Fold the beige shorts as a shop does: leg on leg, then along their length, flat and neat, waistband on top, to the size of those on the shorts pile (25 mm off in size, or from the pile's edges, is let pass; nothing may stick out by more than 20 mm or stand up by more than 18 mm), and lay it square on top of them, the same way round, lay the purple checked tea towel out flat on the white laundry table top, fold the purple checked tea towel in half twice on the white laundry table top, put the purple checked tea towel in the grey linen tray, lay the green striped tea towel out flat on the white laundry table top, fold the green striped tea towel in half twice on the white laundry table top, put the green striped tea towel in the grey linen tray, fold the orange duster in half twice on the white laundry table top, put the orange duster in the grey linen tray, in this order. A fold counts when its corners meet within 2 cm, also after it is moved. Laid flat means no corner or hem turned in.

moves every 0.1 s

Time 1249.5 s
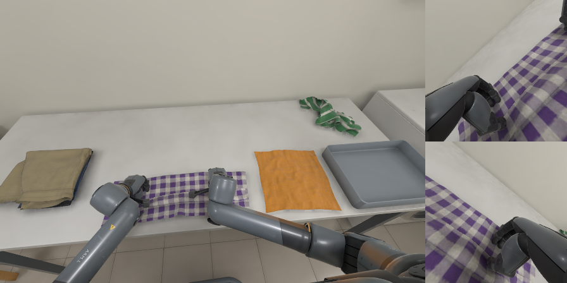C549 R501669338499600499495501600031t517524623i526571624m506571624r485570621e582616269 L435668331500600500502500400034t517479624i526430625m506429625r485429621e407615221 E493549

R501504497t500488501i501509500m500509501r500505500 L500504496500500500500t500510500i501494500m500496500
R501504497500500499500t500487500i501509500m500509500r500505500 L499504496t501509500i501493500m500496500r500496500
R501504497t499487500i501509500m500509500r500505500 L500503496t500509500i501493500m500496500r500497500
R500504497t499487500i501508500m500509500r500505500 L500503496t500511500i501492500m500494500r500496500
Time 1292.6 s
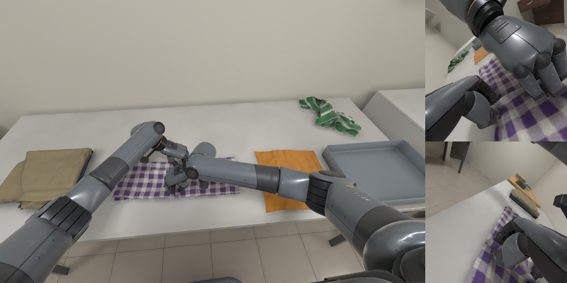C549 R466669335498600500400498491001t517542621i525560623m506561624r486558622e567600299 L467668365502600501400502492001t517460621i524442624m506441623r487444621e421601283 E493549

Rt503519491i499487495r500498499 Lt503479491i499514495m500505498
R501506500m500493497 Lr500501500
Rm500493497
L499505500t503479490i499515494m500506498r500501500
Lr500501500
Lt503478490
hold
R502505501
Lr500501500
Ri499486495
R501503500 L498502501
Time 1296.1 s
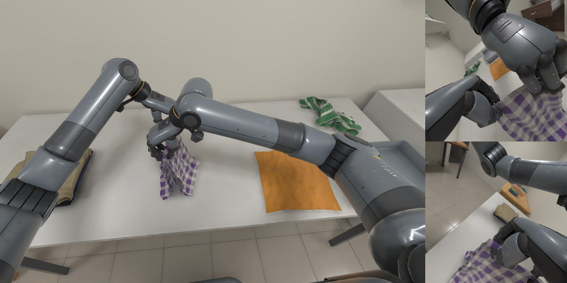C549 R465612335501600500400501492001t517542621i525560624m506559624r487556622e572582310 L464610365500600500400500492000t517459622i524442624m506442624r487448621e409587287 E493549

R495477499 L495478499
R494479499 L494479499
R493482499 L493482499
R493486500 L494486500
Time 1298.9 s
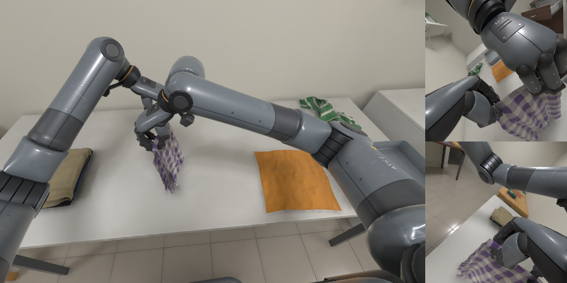C549 R461600334501600500400501492001t517542621i525560624m506559624r487556622e567576314 L461600364500600500400500492000t517459622i524442624m506442624r487448621e407583288 E493549

hold
hold
hold
hold
hold
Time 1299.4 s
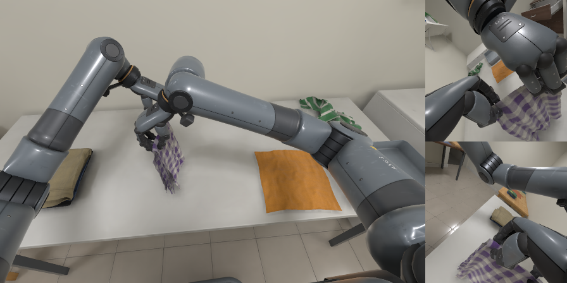C549 R461600334501600500400501492001t517542621i525560624m506559624r487556622e567576314 L461600364500600500400500492000t517459622i524442624m506442624r487448621e407583288 E493549

hold
hold
hold
hold
hold
R500500500
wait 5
R494500494 L495500494
R488500488500500501500 L489500487
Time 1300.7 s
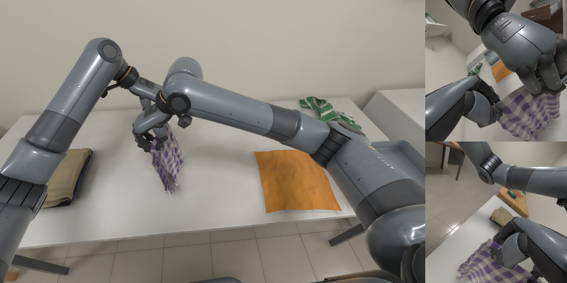C549 R459601333501600500400501492001t517542621i525560624m506559624r487556622e566576313 L459600362500600500400500492000t517459622i524442624m506442624r487448621e406583287 E493549

R484501483 L485501483
R482502481 L483502482
R486504486 L488504486
R493507493500499501500 L494507492
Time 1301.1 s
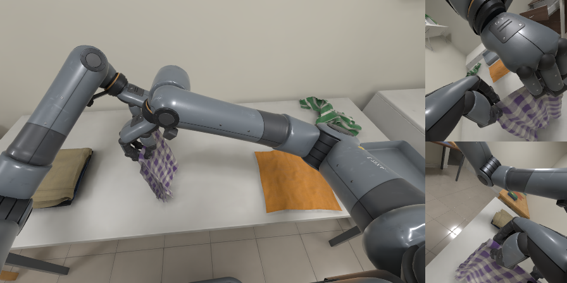C549 R453602327500600500400500492001t517542621i525560624m506559624r487556622e563578314 L454601356500600500400500492000t517459622i524442624m506442624r487448621e401586281 E493549

R499514498e502504498 L499514498
R504520500 L503521500
R512517501m500492497 L512518501
R521512501 L520512502
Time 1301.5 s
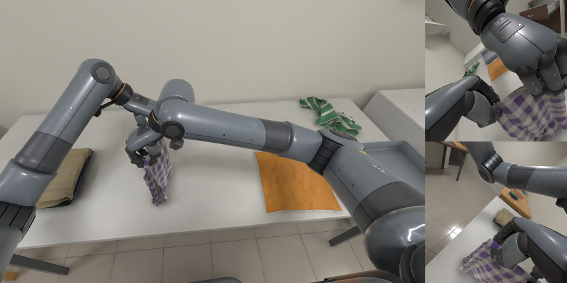C549 R457609326500600500400500491001t517542621i525560624m506559624r487556622e565580312 L456609356500600500400500492000t517459622i524442624m506442624r487448621e401589279 E493549

R524509502500500501500 L524509502500500501500
R525510502500500502500 L524509502500500502500
R523510502500500503500 L524509502500500503500
R521510502 L522510502500500503500
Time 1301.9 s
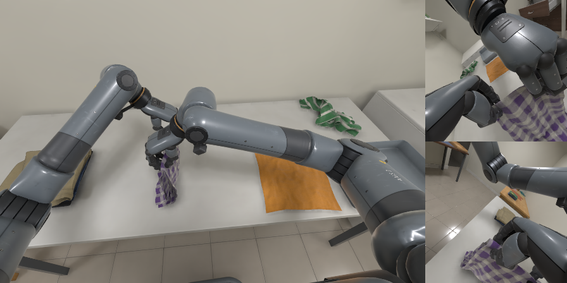C549 R467614327496600500400496492001t517542621i525560624m506559624r487556622e575584308 L467613357497600500400497492000t517459622i524442624m506442624r487448621e406590282 E493549

R520511501500500502500 L521511502500500503500
R520512501500500503500 L519512501500500503500
R520513501499500503500 L519513501
R519515502499500502500 L519515502500500502500
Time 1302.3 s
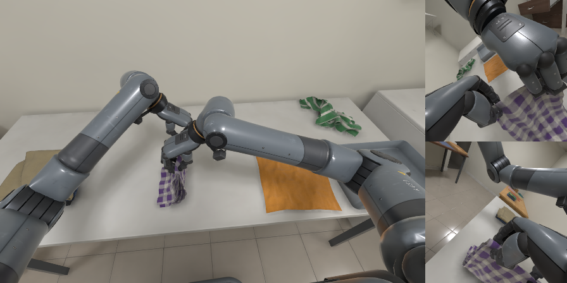C549 R475619328492600499401492492001t517542621i525560624m506559624r487556622e585586302 L475619358493600499401493492000t517459622i524442624m506442624r487448621e411591285 E493549

R517517502500500502500 L518516502500500503500
R517518501500500502500 L517517501500500503500
R517518501500500502500 L516518501500500502500
R517517501500500503500 L517517501501500502500
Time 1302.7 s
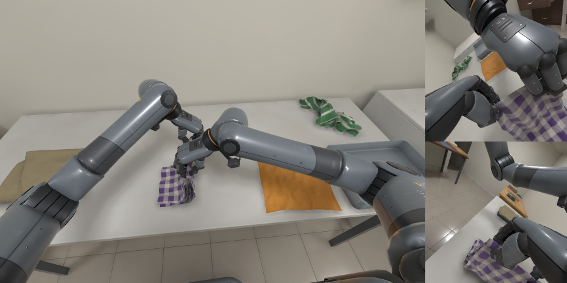C549 R483627329488599499401488492001t517542621i525560624m506559624r487556622e592588296 L482626358489599499401489492000t517459622i524442624m506442624r487448621e416593287 E493549

R517517501500500503500 L517517501501500503500
R517517501500500502500 L517517501500500503500
R517517502500500502500 L517517502
R518516502 L517516502500500501500
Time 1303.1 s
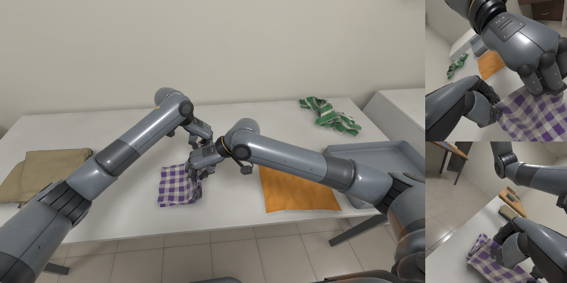C549 R490635329484599499402484492001t517542621i525560624m506559624r487556622e598589290 L490634359485599499401485492000t517459622i524442624m506442624r487448621e421594289 E493549

R517516501499500502500 L517516501500500502500
R517516501 L517516501500500502500
R517517501500500502500 L518516501500500502500
R518517501 L517516501
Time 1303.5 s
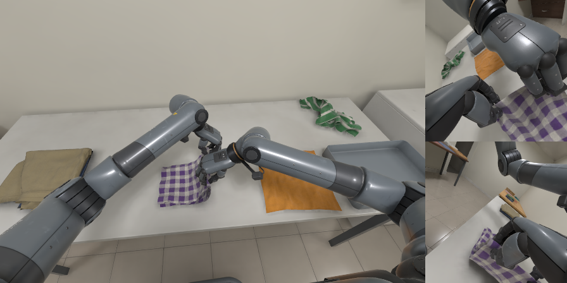C549 R498642330482598499402482492001t517542621i525560624m506559624r487556622e602590285 L498641359482598498402482492000t517459622i524443624m506442624r487448621e428594290 E493549

R518516502500500501500 L517516502501500502500
R517516502500500502500 L517516501
R517516501500500502500 L518516501500500502500
R518516501500500502500 L518516501
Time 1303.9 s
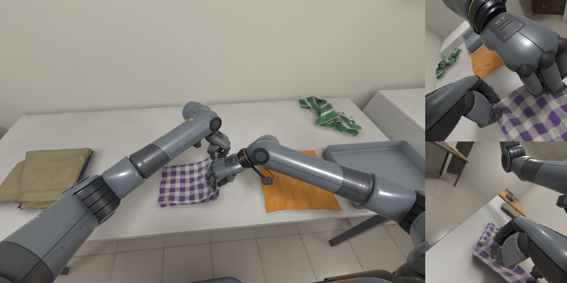C549 R506649330479598499403479492001t517542621i525560624m506559624r487556622e605590280 L506648360479598498403479492000t517459622i524443624m506442624r487448621e436595292 E493549

R518516501500500502500 L518515502500500502500
R519516502499500502500 L518516502500500502500
R518515502500500502500 L518515502500500502500
R518515501500500502500 L518515501500500502500
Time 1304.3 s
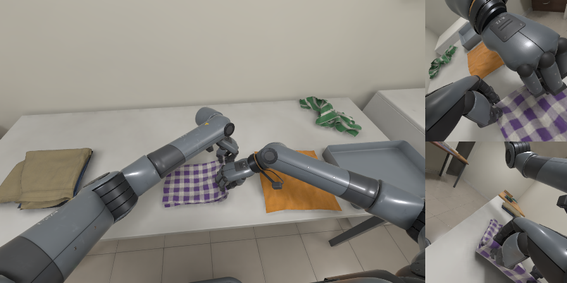C549 R513656331475597498403475492001t517542621i525560624m506559624r487556622e607591276 L513656361476597497403476492000t517459622i524443624m506442624r487448621e446593293 E493549

R518514502 L518514501501500502500
R518515501500500501500 L518515501
R516514501 L517513501e522490505
R514512501 L514511501e519488506
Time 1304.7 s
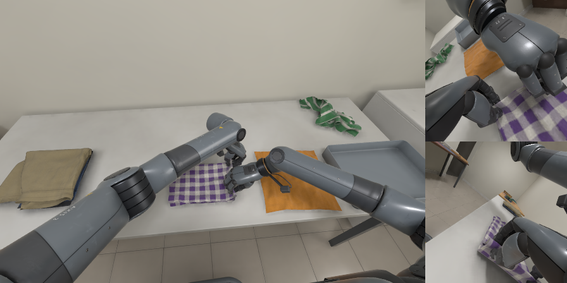C549 R521663332474597498404474492001t517542621i525560624m506559624r487556622e608592273 L521662361474597498404474492000t517459622i524443624m506442624r487448621e456590294 E493549

R510508501 L510508501e516491504
R507506501 L507506501500500500500e512493502
R504503500
L501500500
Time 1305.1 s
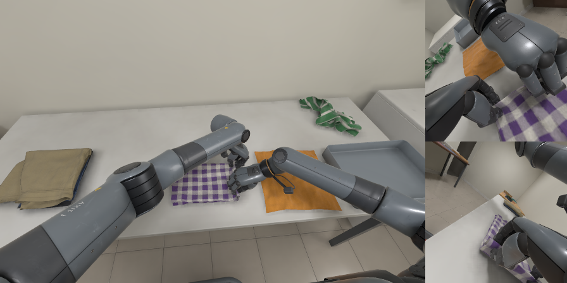C549 R524665332474597498404474492001t517542621i525560624m506559624r487556622e609592272 L523664362474597498404474492000t517459622i524443624m506442624r487448621e461586295 E493549

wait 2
Rt502518492i499487495m500493497 Lt502482492i499513495m500505498
Rt502515494i499488496m500494498 Lt501486495i499511497m500504499
R501500500t501513495i499489496r500499499 L501500500t501488496i499510497e501496502
Rt501505499i499493498m500497499r500501499 L502500500t500495498i500505498m500502499r500497500e502494503
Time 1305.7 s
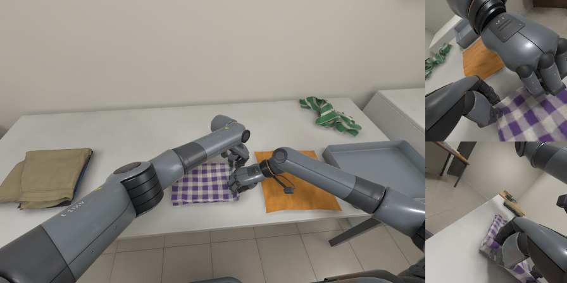C549 R524665332474597498404474492001t517542621i525560624m506559625r487555622e609592272 L524664361474597498404474492001t517460623i524443625m506442624r487448621e461586296 E493549

R502500500t500494502i500500499m500501500r499506499 L502499500t500505500i500497499m500497500r499492500e502496503
R502500500t499490502i500502500m500503500r499507500 L502500500t500508501i500495500m500496500e502496502
R502499500t499487502i500505501m500505500r499508500 L502500500t500509501i501494501m500495501r499492500e503496502
R502499500i501506501m500505500 L503499500t500508501i501494501m500495501r499493500e503496502
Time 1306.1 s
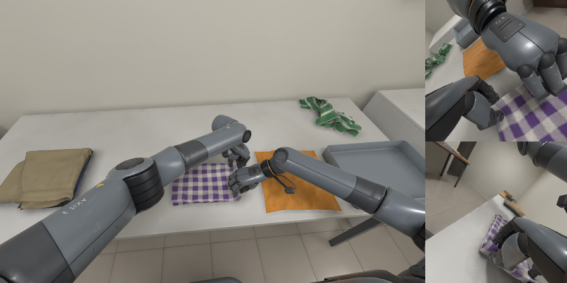C549 R525665332474597498404474492012t517533624i525561624m506562625r486562621e609592272 L525664362474597498404474492011t517467623i525439625m506439624r486440621e462584296 E493549

R503500500t500494500 L503499500t500506500i500495500m500495500r499494500e504497502
R503500500t500496500i500504500m500504500r500504500 L503500500t500505500i500495500m500495500r500495500e505496501
R502500501 L503500500e505495501
R502499501t500496500i500504500m500505500r500505500 L503499501t500504500i500496500m500495500r500495500e505495501
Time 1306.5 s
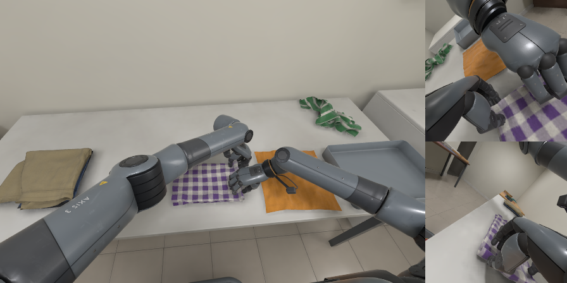C549 R526665332474597498404474492023t517527624i525567625m506567625r486567621e609592271 L526664362474597498404474492024t517473624i525433625m506433625r486433621e464582297 E493549

R502499500i500503500 L503499500t500504500i500496500m500496500e505496501
R503499500t500495500i501505500m500505500r500505500 L503499500t500505500i500495500m500495500r500495500e505496501
R503499500t500497500i500503500m500503500r500503500 Le504496501
R503499500t500494500i501506500m500505500r500505500 L502499500t500506500i500495500m500495500r500495500
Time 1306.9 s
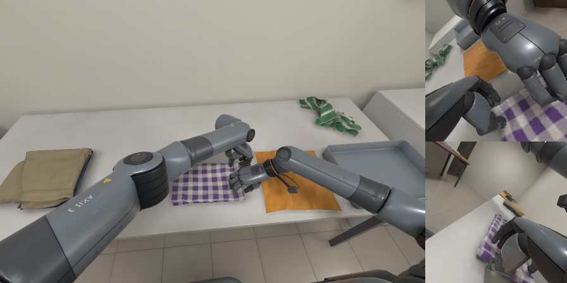C549 R527665332474597498404474492033t516522624i526571625m506572625r485572621e610591271 L527664362474597498404474492033t517478624i526428625m506428625r485428621e466580297 E493549

R503492500t500497500i500503500m500503500r500503500 L501491501t500504500e492493506
R503478499t500494500i501505500m500505500r500505500e509487501 L500477501t500505500i500495500m500495500r500495500e478486513
R503472500499501499500t500497500i500502500m500503500r500503500e511482500 L497472500500500499500e471486513
R503475501499504497500t500496500i500503500m500503500r500503500e510482499 L494476498500499496500t500503500m500497500r500497500e468491510
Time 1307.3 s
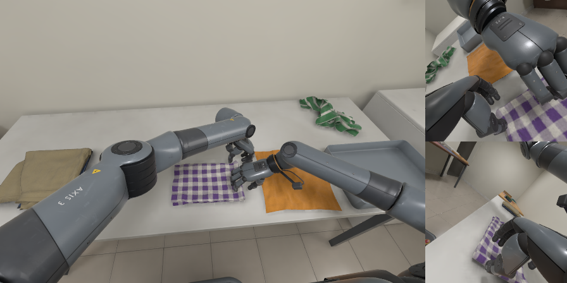C549 R529657332475597498404475493043t516517624i526576625m506577625r485577621e613586271 L527656362475597498404475492044t517483624i526423625m506423625r485423621e459576301 E493549

R504482501499507495500m500502500 L487482497501498494500
R506487503500509494500 L479487496501498494500
R507490505499509493500 L470490494500498493500
R508491505499509493500 L464491493500498492500
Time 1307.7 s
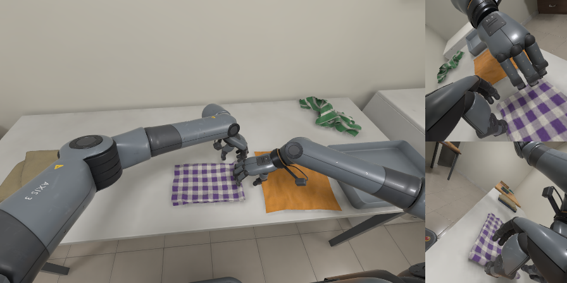C549 R531651333482598500402482503046t516515624i526578625m506578625r485578621e617579270 L521650360482598499402482489046t517484624i526422625m506421625r485422621e439575303 E493549

R508492507500510493500 L459493492501498493500
R508494507499510493500 L457495490501498493500e448499486
R507494507499510493500 L458496490500498493500
R506495507499509493500 L460498491500498493500
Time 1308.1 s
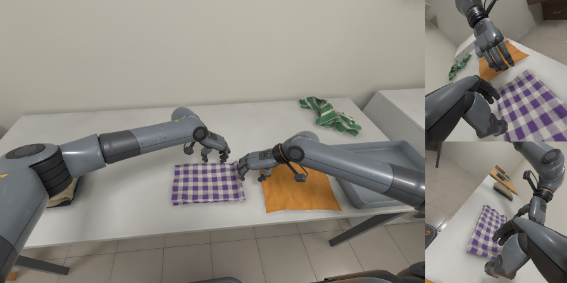C549 R536647337494600500402494520046t516515624i526578625m506579625r485578621e619575271 L501647356495600500401495485046t517485624i526422625m506421625r485421621e416575297 E493549

R505495508500510494500 L463499492500497494500
R505496508500512497500 L465500492500497495500
R504496507500512499500 L467501492501497496500
R504495507500512500500 L468502492501497497500
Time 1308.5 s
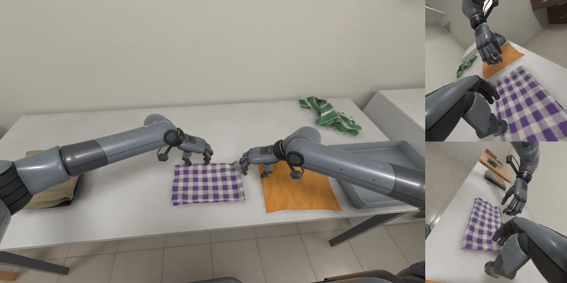C549 R538645340500600500407500537046t516515624i526578625m506579625r485578621e619573270 L485647353503600501402504481046t517485624i526422625m506421625r485421621e401576287 E493549

R504495508500513500500 L469502493500497498500e478495482
R504496509500513500500 L468503493500497498500e480494483
R503496509500512500500 L468504492500497497500
R503496509501513500500 L468505491500497497500
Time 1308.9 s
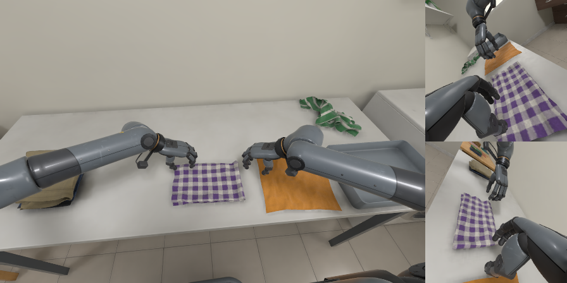C549 R540644344500600499416500554046t516515624i526578625m506579625r485578621e619574269 L471648350507600502403508476046t517485624i526422625m506421625r485421621e391574279 E493549

R502497509501513500500 L469505492501497497500
R502497510500513500500 L469506492501497497500
R502497511500512500500 L469507492501497497500
R502498511500512500500 L469509492500497497500
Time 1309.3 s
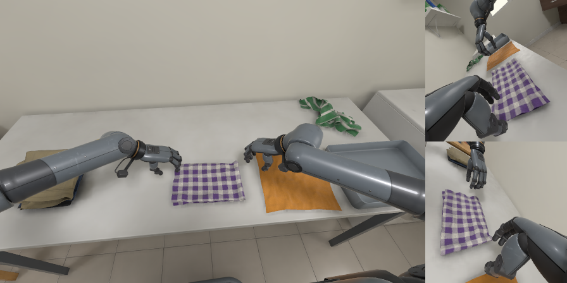C549 R541642349500600500428500570046t516515624i526578625m506579625r485578621e618578268 L458651347512599504405513471046t517485624i526422625m506421625r485421621e385574270 E493549

R500498510500512500500 L471509493500497497500
R500499509500511500500 L474509494501497497500e492499486
R500499507501508500500 L479508494
R500499505501506500500 L485506495500499499500
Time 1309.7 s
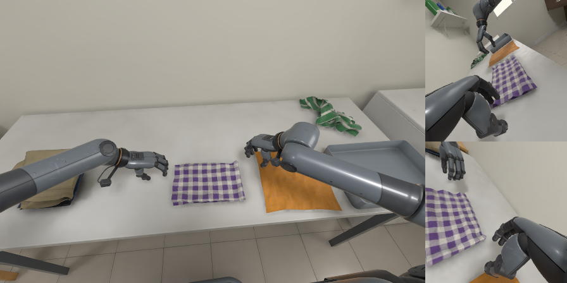C549 R541641353500600500440500580046t516515624i526578625m506579625r485578621e617582268 L446654344516599506407517468046t517485624i526422625m506421625r485421621e381574263 E493549

R500500503500504500500 L491503497
L496501500
R500500501
hold
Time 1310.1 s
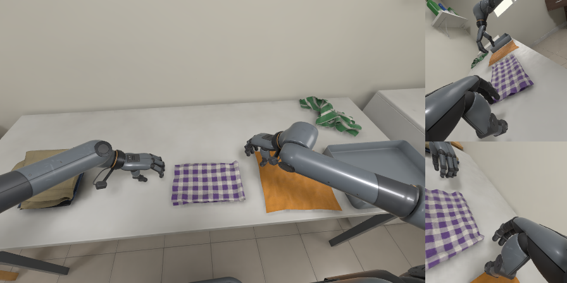C549 R541641354500600500443500582046t516515624i526578625m506579625r485578621e616583268 L444655343516598506407518467046t517485624i526422625m506421625r485421621e381574262 E493549

hold
R500500496500497500500m500499500 L505497501500501501500m500501500
R500501492500493500500t500502500i500499500r500499500 L510495502499502502500t500499500i500501500r500501500
R501502488500489500500t500501500 L517492504499502503500m500502500
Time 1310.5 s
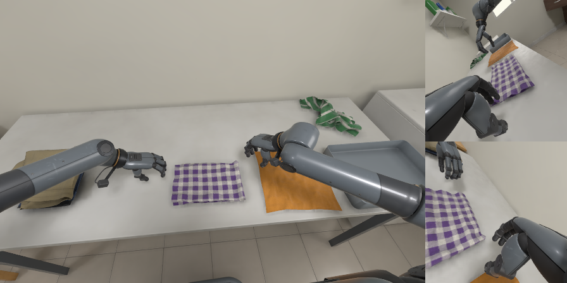C549 R541641352500600500439500579046t516515624i526578625m506578625r485578621e617582268 L446654344515599505406516469046t517485623i526422625m506422625r485422621e381574263 E493549

R501503485500487500500r500498500 L522490506499503504500t500498500i500502500m500502500r500502500
R500504484500486500500t501505499i500497499m500498499 L525490507499504504500t500496500i500502500
R499504485500485500500t500502500i500498500m500497500r500498500 L526492507499504504500t500498500m500502500r500502500
R498504487500485500500t500504500i500497500m500499500 L527493507499504504500t500497500i500502500e512498520
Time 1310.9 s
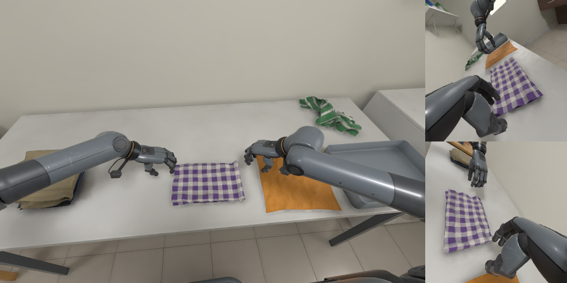C549 R541643346500600500426500567042t517518623i526576624m506577624r485576621e619576267 L455651346510599503404511473042t517482624i526424625m506424625r485423621e385573270 E493549

R497504488500486500500t500501500i500499500m500499500r500498500 L527494507499504504500t500499500m500502500r500502500e513497521
R497505489500486500500t500503500i500498500 L529495507499504504500t500497500i500503500
R497505489499485500500t500501500m500497500r500498500 L530496507499504504500t500499500i500501500m500502500r500502500
R497504491499485500500t500503500i500498500m500499500 L530497507499504504500t500497500i500503500
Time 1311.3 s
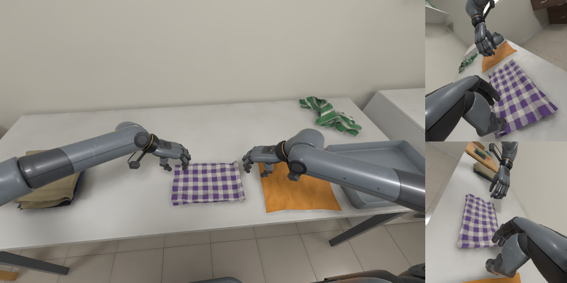C549 R540645341500600500413500549037t517521624i526574625m506575624r485575621e620572268 L467648349504600501402504479037t517480624i526427625m506426625r485425621e392573280 E493549

R496505493500486500500t500499500i500499500m500498500 L531499508499504503500t499500500i500500499
R495506493500488500500t500499500 L533500508500503502500t500501500i500500499
R494506494500489501500i500501500 L535501509500502501500t500501500i500499500
R492505494500489501500 L537502509500502500500e527503519
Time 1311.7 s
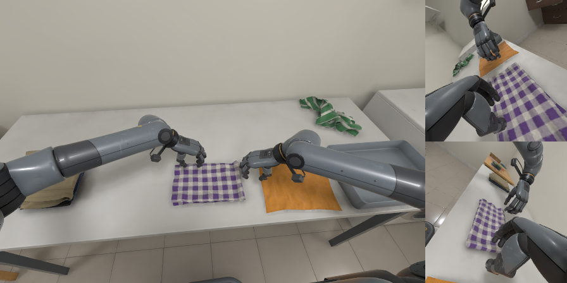C549 R537648337499600500404499528036t517520624i526573625m506573624r485573621e619573270 L483648353500600499401499484036t517480624i526427624m506427625r485426621e402576288 E493549

R491506494500489501500 L539502510501502500500
R490507494500489501500 L541504510501502501500
R489507495500490501500 L541505510500502501500
R489507496500490502500 L541506510500502500500
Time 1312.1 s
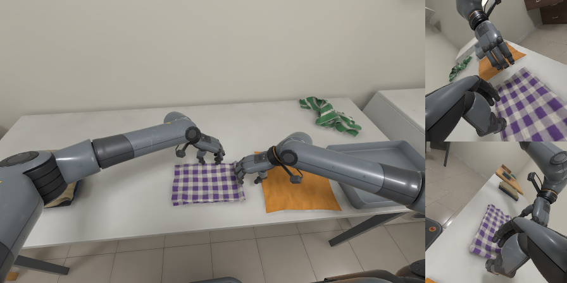C549 R533651335497600500401497511036t517520624i526573625m506573624r485573621e617577273 L501650357498600499401498488036t517480624i526427625m506427625r485426621e417578296 E493549

R489509496500489502500 L539507508500502500500
R489511497500489501500 L537507507501502500500
R491512498500490501500 L534509506501502500500
R493514499500493501500 L528513503
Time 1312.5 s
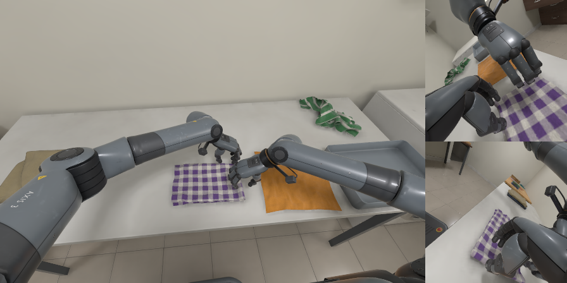C549 R528655334495600500400495497036t517520624i526573625m506573624r485573621e612582277 L516653360498600499400498491036t517480624i526427625m506427625r485426621e434581300 E493549

R495517499 L521515502
R496515499 L514515501
R497512499501500500500 L509512500
R498507499 L504507500
